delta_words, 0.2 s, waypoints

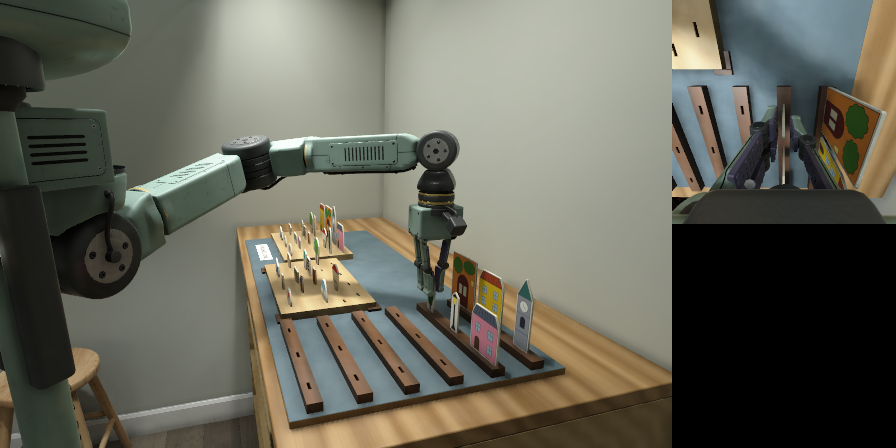R 177 287 732, 0 100 0, 96 0 26, 15. Base. Camera 369, 0 23 97, 100 1 0

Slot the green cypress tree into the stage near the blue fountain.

R right 0 close 15
